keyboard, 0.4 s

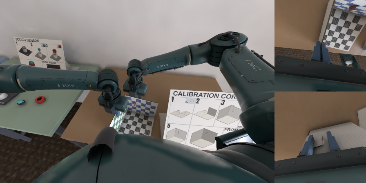R -10 450 342, 0 100 1, 95 1 -31, 37. L -98 421 238, -3 100 1, 96 3 -28, 2. Base. Camera 562, 0 75 67, 100 0 0

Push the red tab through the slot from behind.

R> d4 r1 w1 x1 L> x2
